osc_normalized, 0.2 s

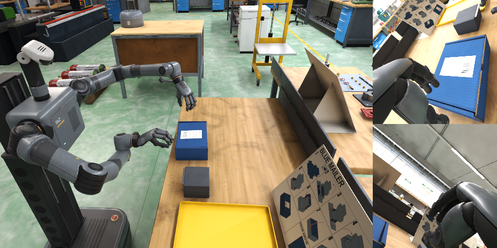R 569 22 150, 87 -5 -50, 49 -5 87, 26, tips 17 25 124, 25 68 125, 6 68 124, -14 68 121. L 626 327 180, 1 0 -100, -72 70 -1, 52, tips 16 -12 123, 27 -81 125, 6 -81 125, -16 -80 121. Base. Camera 739 -913 843, -7 84 -53, 100 6 -4

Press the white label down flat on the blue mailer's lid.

[0.000, 0.000, 0.000, 0.000, 0.000, 0.000, 0.45, 0.000, 0.000, 0.000, 0.000, 0.000, 0.000, 0.000, 0.000, 0.000, 0.000, 0.000, 0.000, 0.015, 0.255, 0.099, 0.000, 0.000, 0.000, -0.05, 0.006, -0.006, -0.001, 0.000, 0.006, 0.001, 0.000, 0.007, -0.007, 0.000, 0.000, 0.000, 0.000, 0.000, 0.000]
